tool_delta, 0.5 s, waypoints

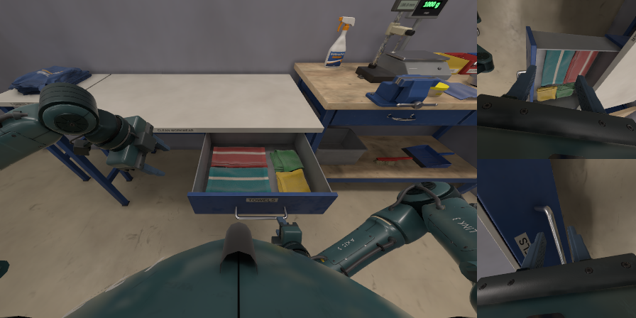R 137 530 207, 0 62 78, -1 78 -62, 36. L -208 311 299, 24 90 35, 2 -37 93, 64. Base. Head 0 46. Camera 1256, 0 72 70, 100 0 0

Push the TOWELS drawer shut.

R501497549502500501500 L500500500 B500500500 E500500
